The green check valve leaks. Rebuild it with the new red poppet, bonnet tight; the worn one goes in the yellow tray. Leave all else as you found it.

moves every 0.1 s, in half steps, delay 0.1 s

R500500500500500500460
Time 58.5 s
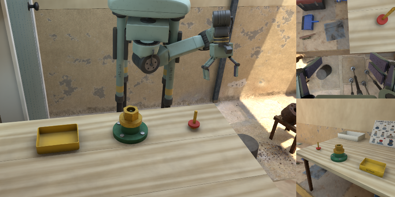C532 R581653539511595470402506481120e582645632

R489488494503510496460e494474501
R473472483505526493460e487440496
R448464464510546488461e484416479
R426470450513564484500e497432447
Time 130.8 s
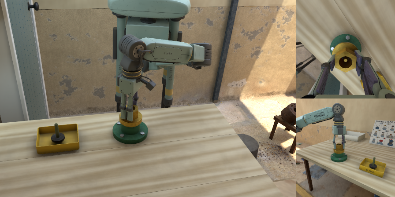C532 R488658477500600500453500412050e553625533

R500498500500610500500e503512494
R500498500500610502500e504508499
R500498500500610502500e504500503
R500498500500608502500e502500502
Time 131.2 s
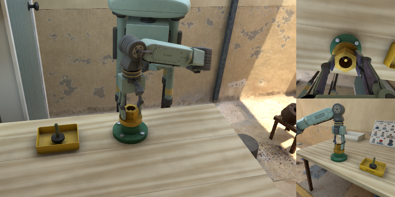C532 R488658477500600500405500470050e553628531

R500498500500610502500e502504500
R500498498500608502500e502500502
R500498500500608502500
R500498500500610502500e502496502
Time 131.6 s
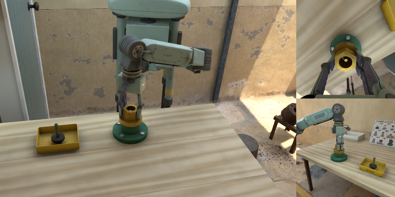C532 R488658477500600500411500545050e553629531

R500498500500612502500e502502500
R500498500500608502500e502496502
R500498500500610500500e500500500
R500498500500610500500e500504498
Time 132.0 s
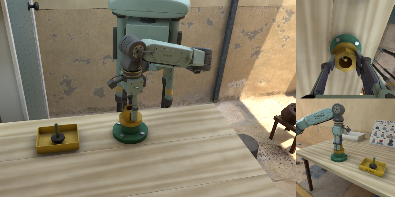C532 R488658477500600500468500595050e553629531

R500498500500610500500e502500502
R500498500500610500500e500504498
R500498500500610500500e501494504
R500498500500610500500e500500500
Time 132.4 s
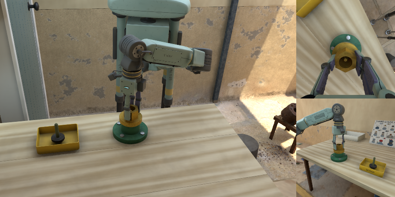C532 R488658477500600500544500590050e553629531

R500498500500608500500e500498502
R500498500500608500500e500500500
R500498500500610500500e500502498
R500498500500610500500e500496502
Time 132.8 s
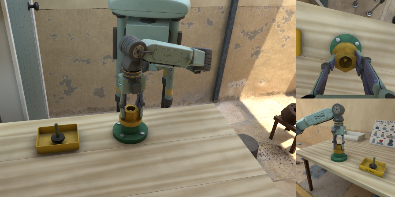C532 R488658477500600500594500533050e553629531

R500498500500610500500
R500498500500608500500
R500498500500600500500e499514492
R500498500500564500500
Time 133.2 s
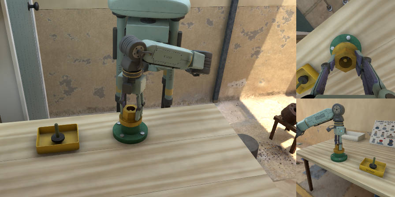C532 R488658477500600500591500458050e553631530

R500498500500528500500e501494504
hold
hold
R500496500
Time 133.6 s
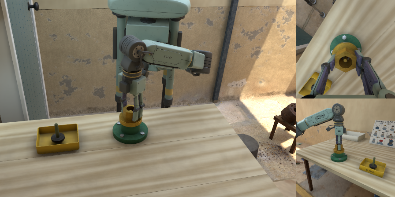C532 R488658477500600500580500440050e553631530

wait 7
R500496500500500500515
R500500500
hold
hold
hold
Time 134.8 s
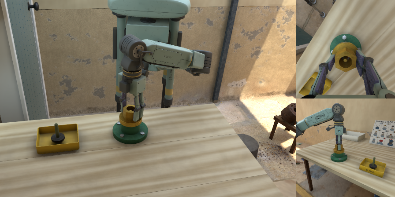C532 R488658477500600500580500440061e553631530

hold
hold
R500500500500472500500
R500502500500428500500
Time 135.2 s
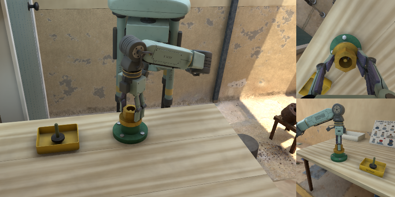C532 R488658477500600500581500441065e553631530

R500502500500398500500
R500500500500388500500
R500500500500388500500
R500500500500388500500e498460524
